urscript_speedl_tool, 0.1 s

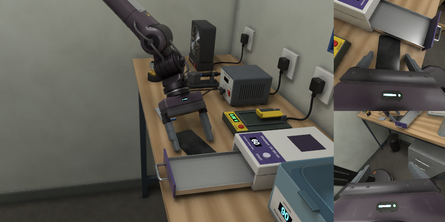R -274 248 165, 30 62 73, 81 23 -53, 110. L 74 425 609, 30 77 -56, -88 0 -48, 90. Camera 441, 1 49 87, 100 -2 0

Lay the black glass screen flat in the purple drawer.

speedl(in_tool([0.000, 0.000, 0.000, 0.00, 0.00, 0.00]), a=5) # right
rq_move(0) # right
speedl(in_tool([0.000, 0.000, 0.000, 0.00, 0.00, 0.00]), a=5) # left
rq_move(104) # left
